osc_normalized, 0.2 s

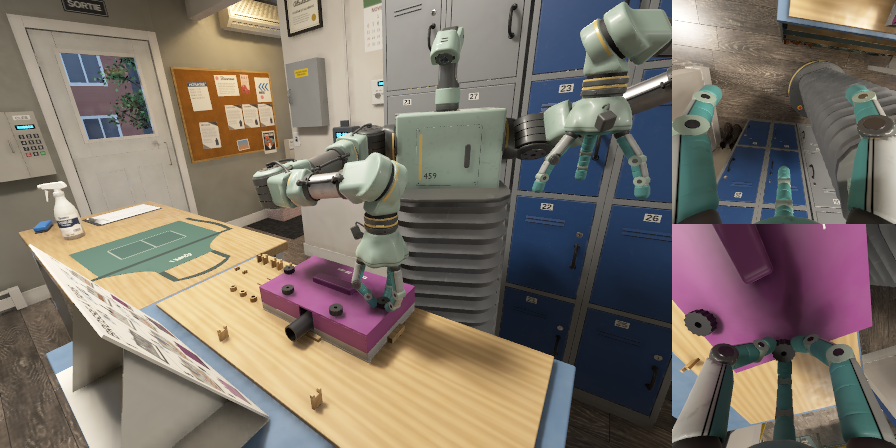R 485 -136 94, 0 0 -100, -21 98 0, 19, tips 0 -18 146, 16 8 146, -14 9 146. L 343 225 287, 0 0 -100, 21 -98 0, 142, tips 0 82 147, 71 -41 147, -71 -41 147. Base. Camera 1006 -73 445, -91 -25 -34, -24 97 -7

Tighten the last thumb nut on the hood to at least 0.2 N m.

[-0.004, 0.002, -0.001, 0.004, 0.002, -0.635, 0.94, 0.000, 0.000, 0.000, 0.000, 0.000, 0.000, 0.000, 0.000, 0.000, 0.000, 0.000, 0.000, 0.000, 0.000, 0.000, -1.00, 0.000, 0.000, 0.000, 0.000, 0.000, 0.000, 0.000, 0.000, 0.000, 0.000, 0.000, 0.000]
